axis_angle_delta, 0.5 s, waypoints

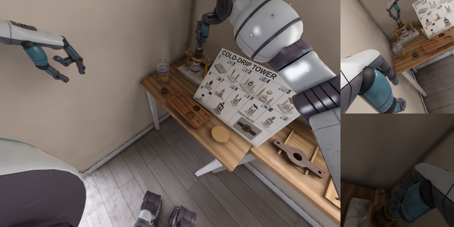R 948 110 238, 18 4 -98, 78 60 17, 5, tips 22 44 153, 30 66 154, 5 72 155. L 420 479 293, 0 0 -100, -94 35 0, 22, tips 21 -29 154, 22 -87 155, 9 -55 93. Base. Camera 220 25 555, 52 19 -83, 35 -94 0

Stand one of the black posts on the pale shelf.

right position: -0.1 0.1 2.5; rotation: -0.37 0.93 0.00 0.5; gripper: 0.9; thumb: 0.0 -0.1 0.0; index: 0.0 0.6 0.1; middle: 0.0 0.1 -0.1
left position: -0.1 0.0 0.0; gripper: 2.1; thumb: 0.1 0.0 0.0; index: 0.1 0.0 0.0; middle: 0.0 0.0 0.0
base: 0.0 0.0 0.0
